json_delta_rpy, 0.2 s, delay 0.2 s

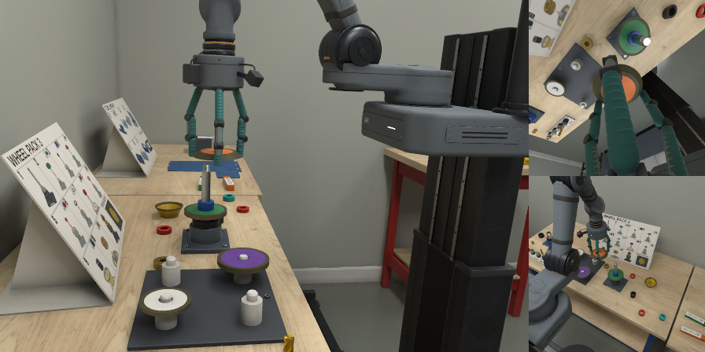R 495 27 232, 0 0 -100, 0 -100 0, 99. Base. Camera 535 909 403, -15 -96 -23, -99 15 4

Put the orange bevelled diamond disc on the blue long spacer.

{"arm": {"position": {"x": 6.8, "y": -34.9, "z": -10.2}, "grip": 0.67}}
